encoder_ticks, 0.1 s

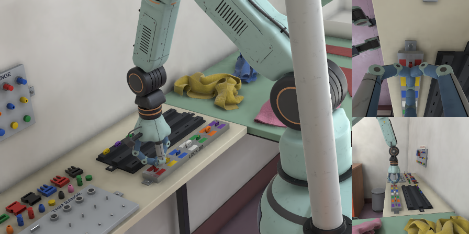R joints 17 34 119 6 20 24, 382 -126 35, 0 0 -100, 69 -72 0, 0, tips 0 -6 131, 5 3 131, -5 4 131. Torso joints 277. Base. Camera -176 1067 855, 34 -82 -46, -94 -34 -7
2241,2431,3405,2119,2270,2316,0,0,-6,131,5,3,131,-5,4,131,277,0,0,2048

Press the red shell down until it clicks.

2241,2445,3403,2122,2261,2312,18,0,12,117,-18,-10,107,17,-10,107,276,0,0,2048
